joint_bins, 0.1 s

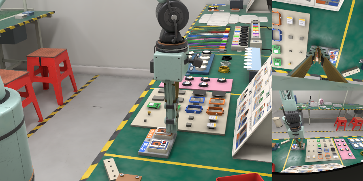R joints 72 37 129 0 14 18, 204 -553 852, 0 0 -100, -100 0 0, 5. Torso joints 113. Camera -788 -753 1371, 89 28 -37, 28 -96 -4

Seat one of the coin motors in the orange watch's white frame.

128 127 128 128 129 128 11 128
